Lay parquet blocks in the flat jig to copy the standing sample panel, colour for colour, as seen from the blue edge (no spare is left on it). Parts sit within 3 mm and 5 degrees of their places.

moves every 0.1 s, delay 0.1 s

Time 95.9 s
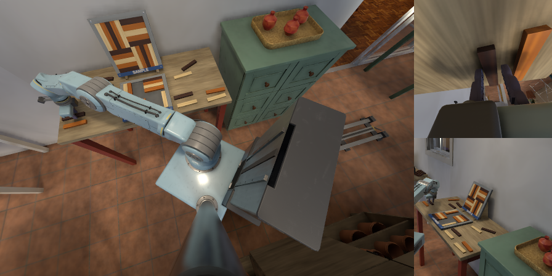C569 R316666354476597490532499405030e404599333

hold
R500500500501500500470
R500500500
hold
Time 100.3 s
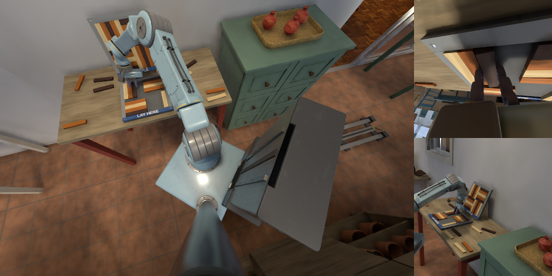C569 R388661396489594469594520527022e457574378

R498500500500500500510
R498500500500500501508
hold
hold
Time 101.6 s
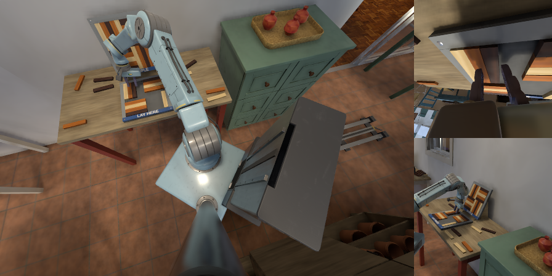C569 R386659396489594469594520527030e456574378

R508489489512500495500
R510496484515500494500
R511503484515500494500
R510508486513499495500e491481483
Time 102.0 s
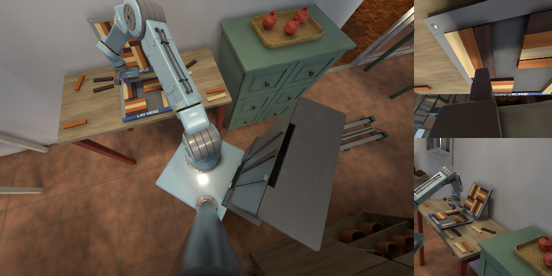C569 R390655391495599486595509530000e455562371

R507511491511499496500
R503511496506500498500
R500509498
R500508500
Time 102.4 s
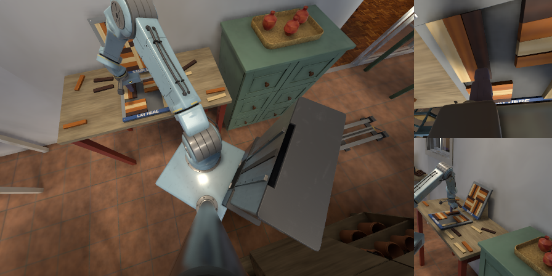C569 R393660388500600499595501531000e451556366

R500507501
hold
R500502501
R500501502
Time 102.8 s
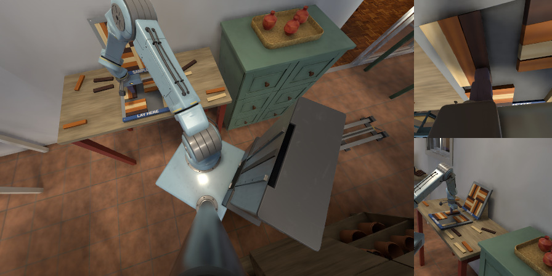C569 R393662388500600499595501531000e450558366

hold
R500502501
R499503500
R498502502
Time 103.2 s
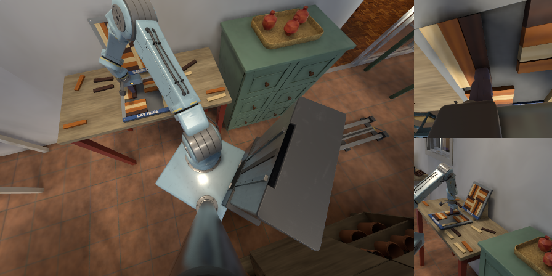C569 R392663388500600499595501531000e450558367

R498502503
hold
hold
R499500502501500500500
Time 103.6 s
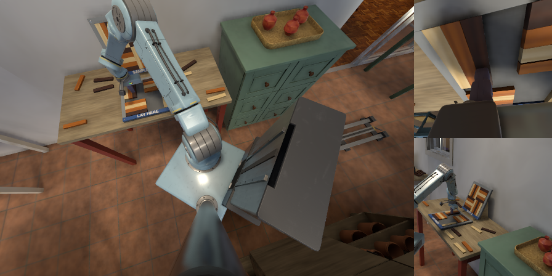C569 R392663389500600499595500531000e450559367

R499497501501500500524
R494491499
R491488497
R493492498
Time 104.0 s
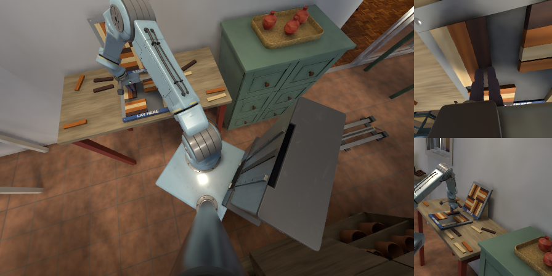C569 R390660389500600500595500531014e449558366

R497497499
hold
hold
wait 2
R493494495500508500500
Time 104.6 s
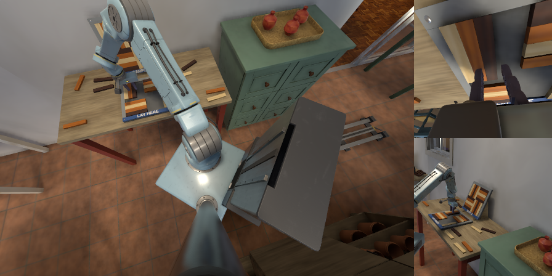C569 R389659388500600500595500531030e448557365

R484489489500517500500
R477487483500520500500
R474490480500519500500
R471492478500519500500e480502485
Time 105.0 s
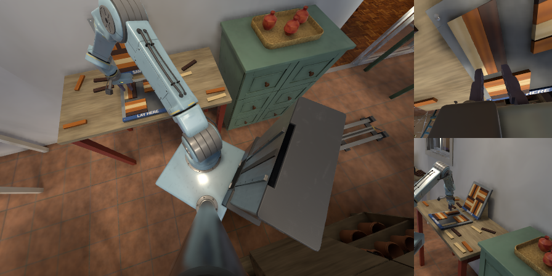C569 R383655384500600499599500512030e444556360

R468493477500520500500
R467495477499520500500
R467496476500519500500
R467498476500519500500
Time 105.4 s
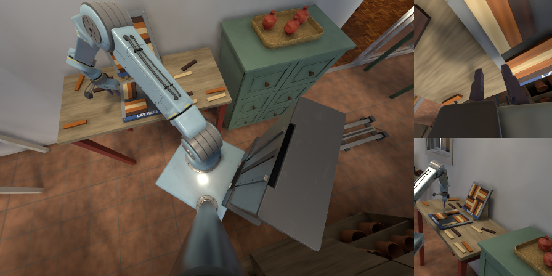C569 R370652374500600499598499482030e435557353

R468499477500519500500
R467500476500520500500
R468500476500519500500
R468501476500519501500
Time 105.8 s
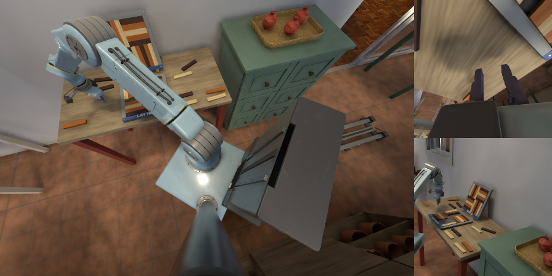C569 R356651364501600499589499454030e424561344

R467503476500519501500
R468504476500519500500e478522482
R467506476500520500500
R469508478500519500500
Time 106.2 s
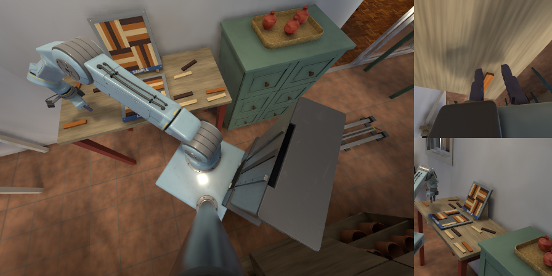C569 R342652353501600499572499431030e414569335

R470509478500519501500
R474510481501519501500
R479512485501519500500
R486515490500517500500
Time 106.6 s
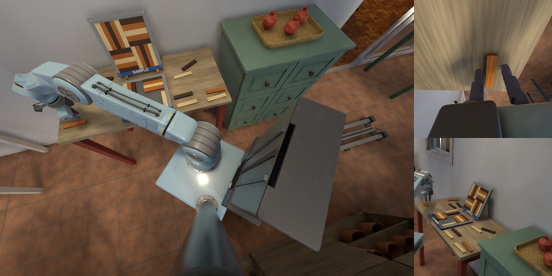C569 R329656344500600499549499413030e405582326

R492516495500513501500
R497510498500507501500
R499504499500502500500
hold
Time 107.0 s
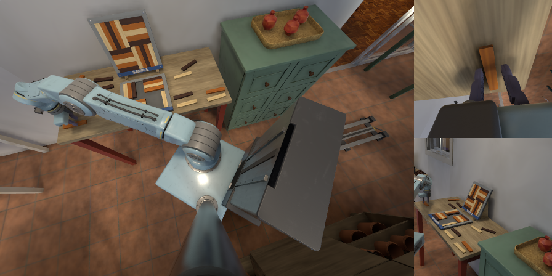C569 R325662341500600499530499405030e402591323

hold
R500508500
R500515501
R500513501
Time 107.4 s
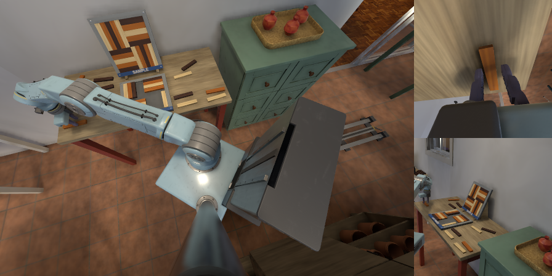C569 R325663341500600499530499405030e401592323

R500505501
hold
hold
R501500499500500500470
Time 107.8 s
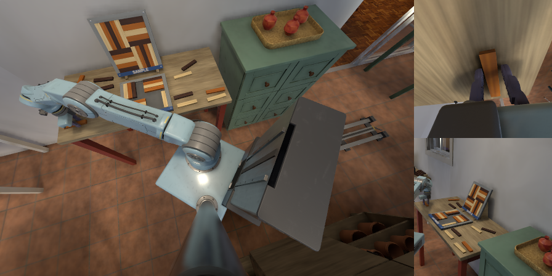C569 R325667342500600499530499405030e401594323

hold
R500500500
hold
hold
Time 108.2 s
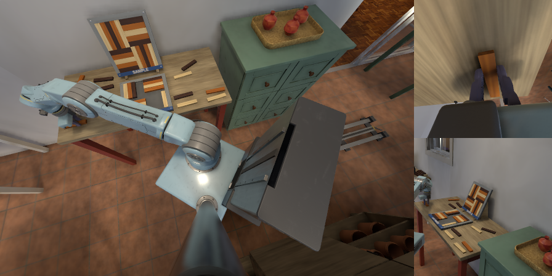C569 R325667342500600499530499405023e401593323

hold
R500498500
R500490500
R500483500
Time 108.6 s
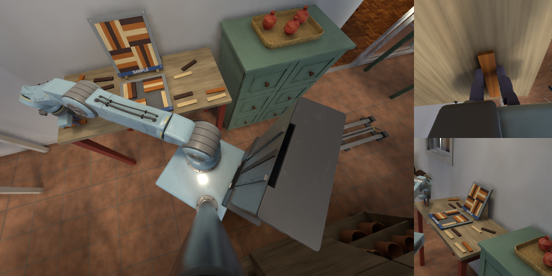C569 R325666342500600499530499405022e401593323

R500487500
R500495500
hold
hold
R512493505500492499500
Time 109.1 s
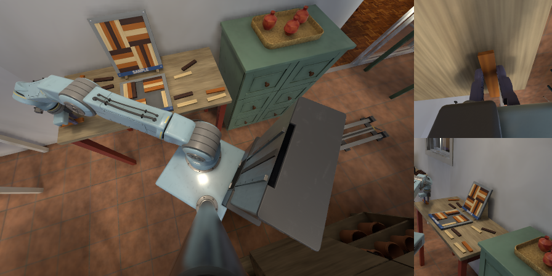C569 R325662342500600499530499405022e402591323

R525486510500484498500
R536483514500481498500e522452519
R543486516500481497500e526453522
R546488518500481497500
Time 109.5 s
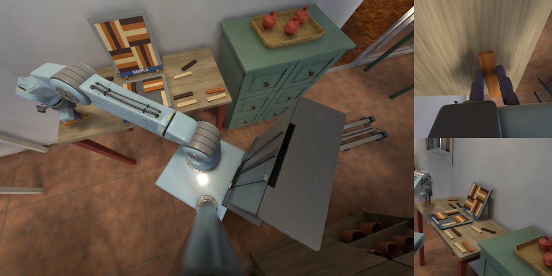C569 R335657345502600500548499412022e407577328

R548490519500480497500
R548492518499481497500
R549493518499481497500
R550494519499481497500
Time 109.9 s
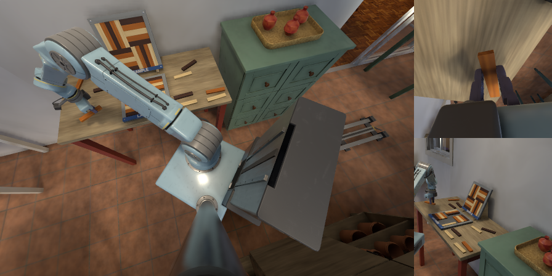C569 R355653353505600501571497430022e420560336

R549496519499481496500
R548497519499481496500e529481517
R549498519499481497500
R549499519499481497500
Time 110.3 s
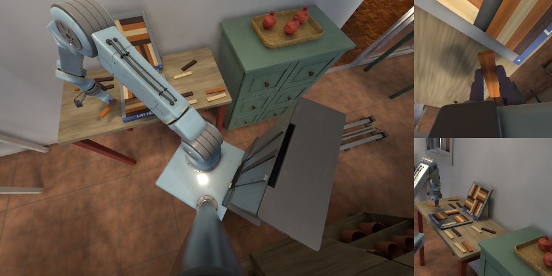C569 R376651361509600502588493453022e432549343

R549500519499481497500
R548501519498482496500
R549502519498481496500
R548504518498481497500e529492514
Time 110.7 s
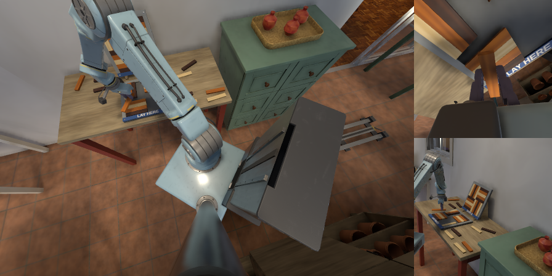C569 R397651369513599503597488480022e445543348

R548505518498482497500e528494514
R545507517498482497500e524496512
R540509515498481496500e520499512
R531513512498483496500
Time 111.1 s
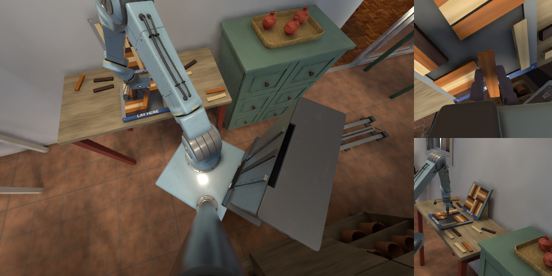C569 R417653377516599504598484508022e457540354

R520516508498487497500
R512517503499493499500
R506515500
R503512499
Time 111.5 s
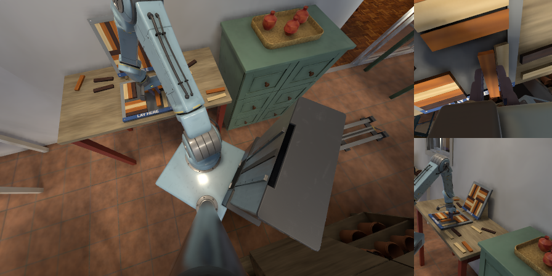C569 R427659381518598504594481528022e460542359

R503509499
R504505498
R504502497
hold
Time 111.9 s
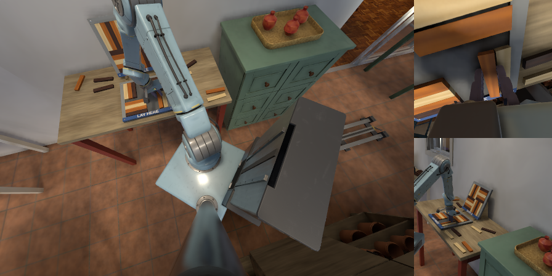C569 R429663380518598504594481527022e459544360

R502500499500500499510
R501500499500499499508
hold
hold
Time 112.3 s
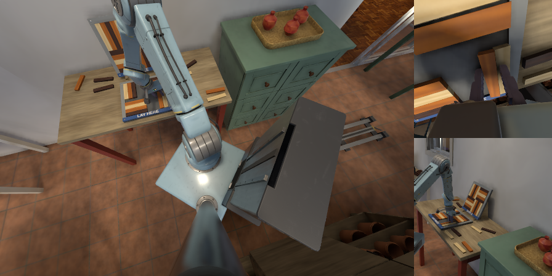C569 R429663380518598505594481528032e458544360

hold
R499498500
R497497499
hold
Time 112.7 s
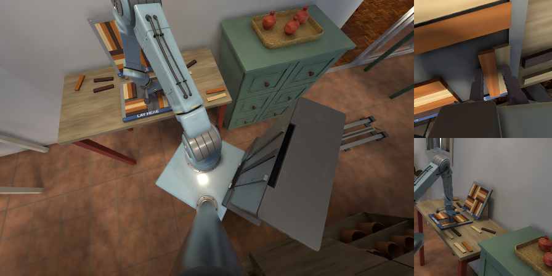C569 R429663380519598505594481528030e458544359

hold
hold
R499492500
R501485502500502501500
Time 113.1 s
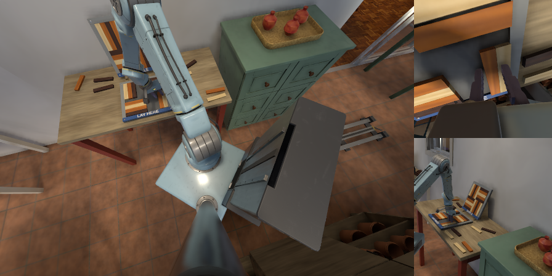C569 R429663379519598505594481528030e458543359

R507482512501508502500
R515482525501515503500
R522485537502518504500
R525489543502518504500e529501513
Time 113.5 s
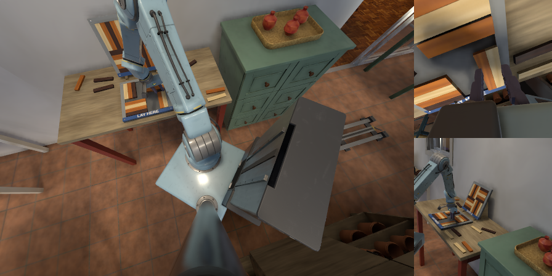C569 R431656385517599504597483517030e464539358

R527492548502519504500
R529494549501519504500
R529497548501519504500
R528499548501519504500
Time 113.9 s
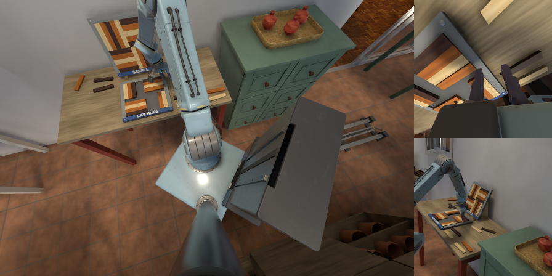C569 R443652405512599502599489489030e476541364

R528501548501518504500
R529503549501519503500e521521521
R528505547501518503500
R527507547500518504500
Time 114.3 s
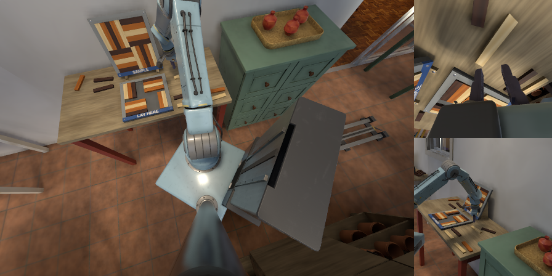C569 R455652426507600501592494461030e484549373

R525511544500519504500
R523515540500518503500
R516519528500516502500
R510521517500514502500
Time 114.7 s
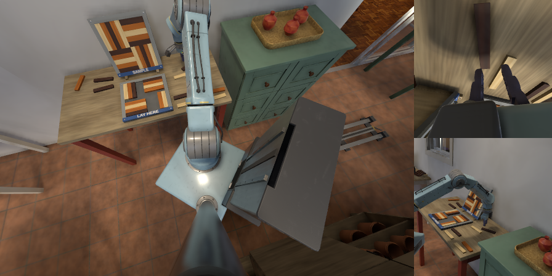C569 R465656445502600499578498438030e490561381

R504514508500508502500
hold
hold
hold
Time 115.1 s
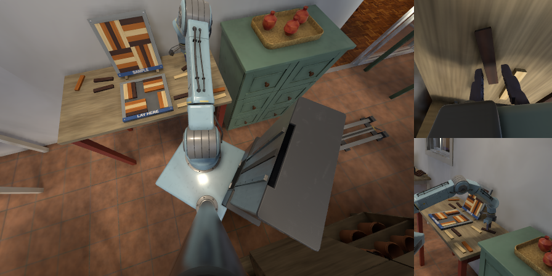C569 R468662450499600499569500428030e491568385

hold
hold
R500508500
R500515499
R500513499
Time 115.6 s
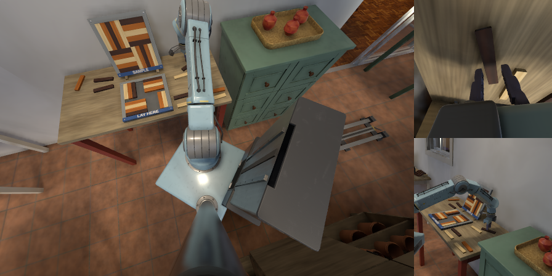C569 R468663450499600499569500428030e491569385

R500505500
hold
hold
R500500500500500500470
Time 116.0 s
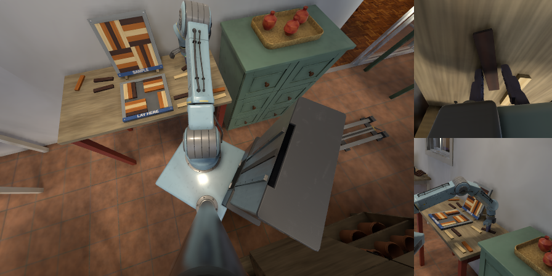C569 R468667449499600499570500428030e491571386

hold
hold
hold
hold
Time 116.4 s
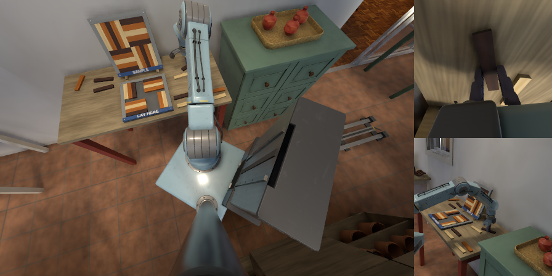C569 R468667449499600499570500428023e491571386

hold
R500499500
R500490500
R500483500
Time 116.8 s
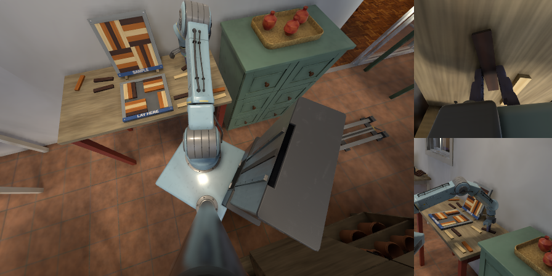C569 R468667449499600499570500428022e491571386

R500486500
hold
hold
hold
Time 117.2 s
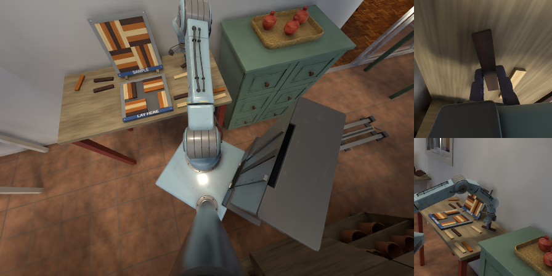C569 R468662449499600499570500428022e491568384

R493492489501493499500e501488494
R486484476501486498500
R480481466501483497500
R476484461500483497500
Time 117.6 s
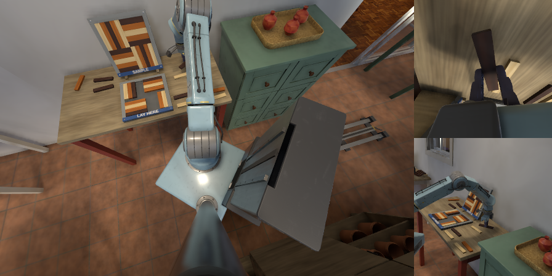C569 R464657443501600500579499438022e491562382

R474487457500484497500
R473489454500484497500
R473493454499483497500e486477481
R473494455499483497500e486481482
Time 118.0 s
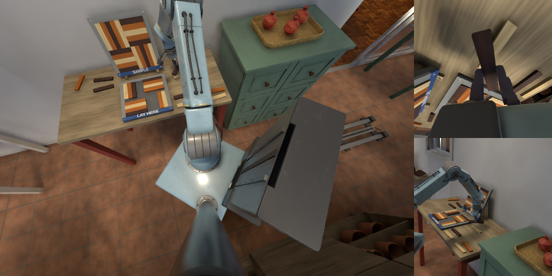C569 R453652424505600502591496459022e484548372

R473496455499484497500e483483482
R473497454499484497500e481485482
R472499453499483497500e480487482
R472500455499484497500e479490483
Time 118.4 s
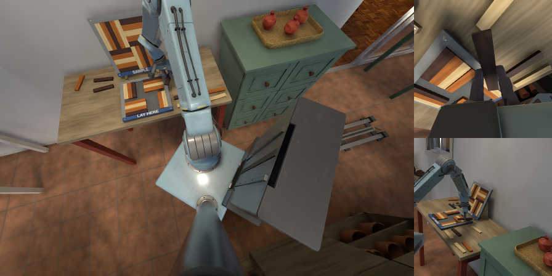C569 R442650404509600502598491484022e477541364

R472503454499484497500e477492484
R474504455498484497500
R475507457498483496500
R477510462498484496500
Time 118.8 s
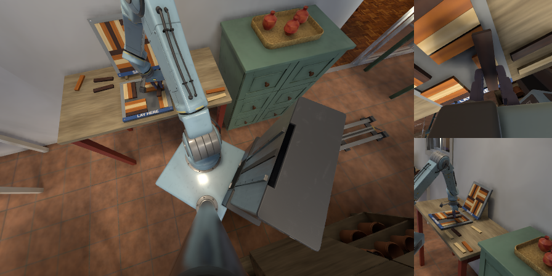C569 R430652384513599503599487508022e468537357

R482515471498486497500
R489517481499489498500
R496517490499493499500
R501515496
